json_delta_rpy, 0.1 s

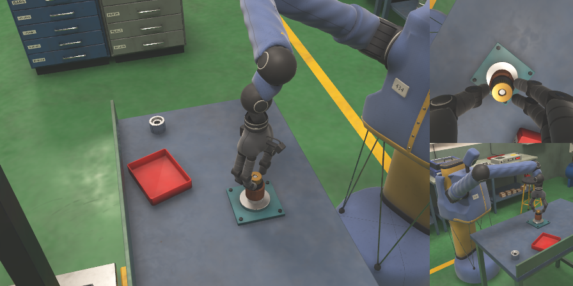R 791 -31 978, -1 0 -100, 98 22 -1, 40, tips 0 -32 177, 15 31 178, -15 30 178. Base. Camera 1359 667 1886, -40 -64 -66, -82 57 -5

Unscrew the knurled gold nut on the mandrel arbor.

{"arm": {"position": {"x": -0.2, "y": 0.6, "z": 0.3}, "rotation": {"roll": 0.2, "pitch": -0.2, "yaw": -3.4}}}
